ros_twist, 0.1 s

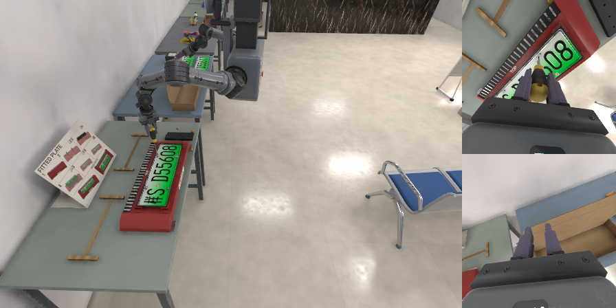R 514 -342 406, 84 -10 -53, -11 -99 0, 26. L 465 360 249, 0 0 -100, -75 -67 0, 31. Base. Camera -137 1442 1100, 11 -75 -66, -99 -16 1

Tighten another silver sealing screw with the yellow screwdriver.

right_twist: {linear: {x: 0.000, y: 0.000, z: 0.000}, angular: {x: 0.00, y: 0.00, z: 0.00}}
right_gripper: {position: 0.026}
left_twist: {linear: {x: -0.005, y: 0.006, z: 0.002}, angular: {x: 0.00, y: 0.00, z: 2.30}}
left_gripper: {position: 0.022}
cmd_vel: {linear: {x: 0.000, y: 0.000}, angular: {z: 0.00}}
